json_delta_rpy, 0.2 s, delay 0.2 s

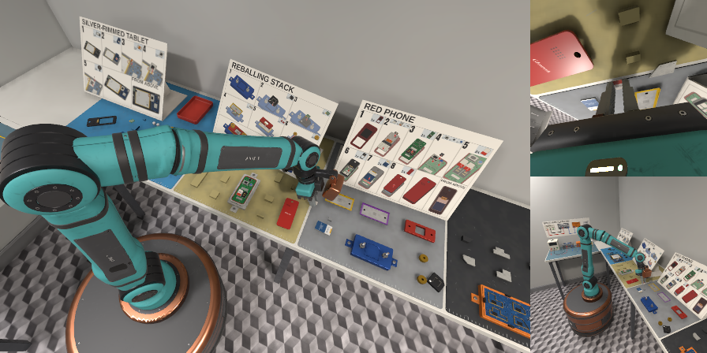R 582 -352 20, 7 -36 -93, 98 20 0, 14. Camera 108 -433 780, 49 29 -82, 58 -81 6

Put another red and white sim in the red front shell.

{"arm": {"position": {"x": -16.4, "y": 25.7, "z": 8.1}, "rotation": {"roll": 0.0, "pitch": 0.3, "yaw": 10.2}, "grip": 0.10}}
